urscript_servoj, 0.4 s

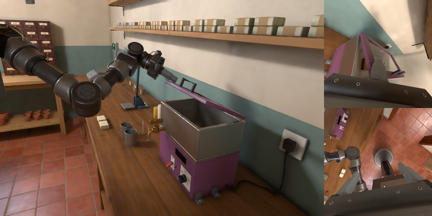R joints 168 -12 -133 82 -6 80 -138, 381 70 650, 0 0 -100, 0 -100 0, 110. L joints 60 -3 64 104 -4 -97 -7, 637 551 388, 88 4 -46, 40 -60 70, 0. Torso joints 882. Camera 890 -292 592, -32 88 -36, 94 35 3
servoj([2.9251, -0.2140, -2.3160, 1.4349, -0.1070, 1.4041, -2.4014]) # right
rq_move(0) # right
servoj([1.0451, -0.0597, 1.1091, 1.8114, -0.0658, -1.6996, -0.1190]) # left
rq_move(255) # left
set_torso([0.882])

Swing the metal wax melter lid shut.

servoj([2.9256, -0.2139, -2.3154, 1.4327, -0.1066, 1.4058, -2.4017]) # right
servoj([0.8418, -0.0615, 0.9408, 1.9017, -0.1448, -1.6838, 0.0377]) # left
set_torso([0.881])
